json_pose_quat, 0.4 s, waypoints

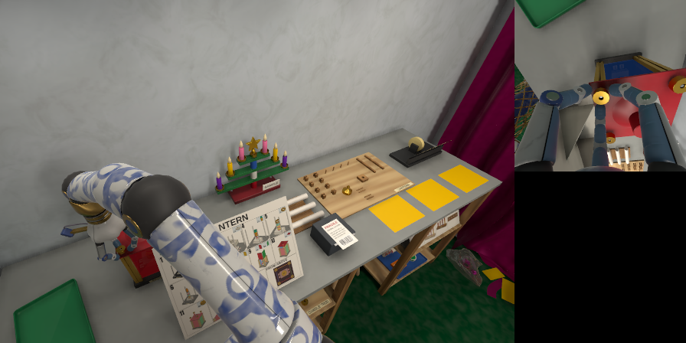R 569 282 203, 0 0 -100, 77 -64 0, 31, tips 0 -23 147, 20 12 147, -20 12 147. Base. Camera 16 113 856, 68 -34 -65, -45 -89 0
{"arm": {"position": [0.569, 0.282, 0.203], "rotation": [0.001, 0.906, 0.423, -0.002], "gripper": 0.031, "thumb": [0.000, -0.023, 0.147], "index": [0.020, 0.012, 0.147], "middle": [-0.020, 0.012, 0.147]}, "base": [0.000, 0.000, 0.000]}

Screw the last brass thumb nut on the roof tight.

{"arm": {"position": [0.571, 0.281, 0.203], "rotation": [-0.002, 0.611, 0.792, -0.002], "gripper": 0.030, "index": [0.020, 0.012, 0.146]}}
